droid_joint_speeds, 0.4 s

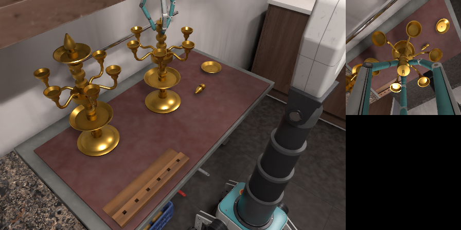R joints 100 9 -86 95 100 -95 -123, 522 115 363, 0 0 -100, -87 -50 0, 32, tips 0 -22 198, 20 11 198, -19 12 199. Torso joints 533. Base. Camera -116 705 791, 50 -51 -70, -71 -70 1

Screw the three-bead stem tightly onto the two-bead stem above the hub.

[0.11, 0.01, -0.12, 0.00, 0.10, 0.12, 2.07, 0.90, 0.000, -0.017, 0.008, 0.016, 0.009, 0.010, -0.020, 0.009, 0.009, 0.002, 0.000, 0.000, 0.000]
